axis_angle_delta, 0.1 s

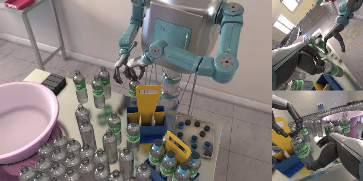R 318 -138 139, 31 76 -58, 93 -38 0, 77, tips 15 1 125, 21 93 125, 4 93 125. L 365 -65 221, 0 0 -100, -32 95 0, 29, tips 15 -24 124, 21 -68 125, 4 -69 125. Base. Camera 1123 386 1003, -61 -36 -71, -52 85 2

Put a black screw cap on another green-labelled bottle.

right position: -2.9 -4.4 -1.0; rotation: 0.00 0.00 -1.00 5.0; gripper: 7.7; thumb: 0.0 0.0 0.0; index: 0.0 0.0 0.0; middle: 0.0 0.0 0.0
left position: 0.0 0.0 0.0; gripper: 2.2; thumb: 0.0 -0.2 0.0; index: 0.0 0.5 0.0; middle: 0.0 0.5 0.0
base: 0.0 0.0 0.0
